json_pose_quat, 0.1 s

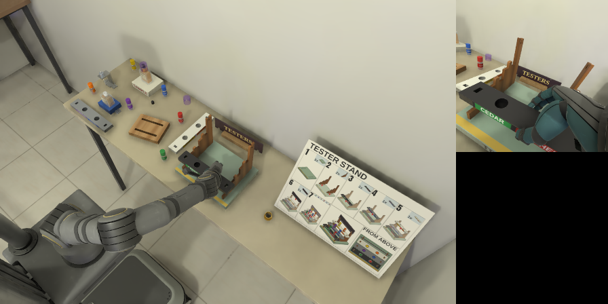R 517 -128 90, 1 45 -89, 100 0 1, 40, tips 12 12 104, 17 65 106, 3 65 105. Base. Camera 63 -589 1171, 44 36 -83, 64 -77 0
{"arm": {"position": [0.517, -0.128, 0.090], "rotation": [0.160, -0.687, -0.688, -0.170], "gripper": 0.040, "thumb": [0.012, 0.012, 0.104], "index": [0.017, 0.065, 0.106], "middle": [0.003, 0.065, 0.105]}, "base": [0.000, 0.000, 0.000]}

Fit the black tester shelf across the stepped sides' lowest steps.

{"arm": {"position": [0.516, -0.129, 0.086], "rotation": [0.166, -0.684, -0.688, -0.177], "gripper": 0.026, "thumb": [0.014, 0.040, 0.097], "index": [0.017, 0.046, 0.101], "middle": [0.003, 0.054, 0.102]}, "base": [0.000, 0.000, 0.001]}
